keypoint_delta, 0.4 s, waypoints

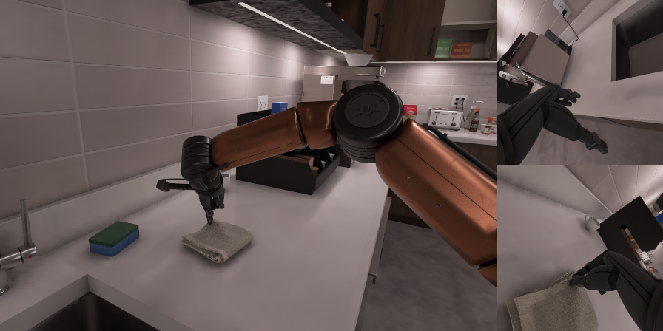R -84 326 650, 2 100 6, 13 -6 99, 0, tips 13 36 105, 13 47 106, 6 37 53, -8 36 47. L -83 251 -141, 0 100 0, 96 0 28, 81, tips 13 10 103, 18 -89 104, 3 -89 105, -11 -90 102. Camera 372, 1 28 96, 100 -3 0

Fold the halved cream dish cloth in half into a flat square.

R502514502499500499499500499t507545469i511455466m500500500r500500500 L499500500
